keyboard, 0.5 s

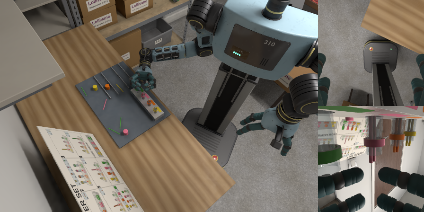R -47 856 620, -6 0 -100, 100 0 -6, 15, tips 19 -15 109, 19 16 109, -19 14 109, -19 -15 109. L 333 594 270, 0 100 0, -88 0 47, 112, tips 19 66 131, 19 -66 131, -19 -66 131, -19 66 131. Base. Camera 965, 3 85 53, 100 -4 0

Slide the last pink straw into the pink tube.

R> r6
